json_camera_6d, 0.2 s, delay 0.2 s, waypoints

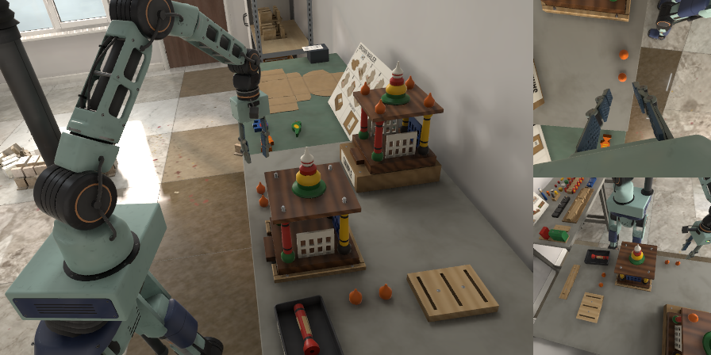R -31 -75 1230, 10 83 55, -89 32 -32, 48. Base. Camera 765, -10 -83 -55
{"arm": {"position": [-0.031, -0.075, 1.230], "rotation": [0.442, 0.457, -0.772, -0.891, 0.323, -0.319], "gripper": 0.048}, "base": [0.000, 0.000, 0.000]}

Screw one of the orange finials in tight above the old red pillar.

{"arm": {"position": [-0.023, -0.008, 1.274], "rotation": [0.574, 0.404, -0.712, -0.811, 0.399, -0.428], "gripper": 0.048}, "base": [0.000, 0.000, 0.000]}
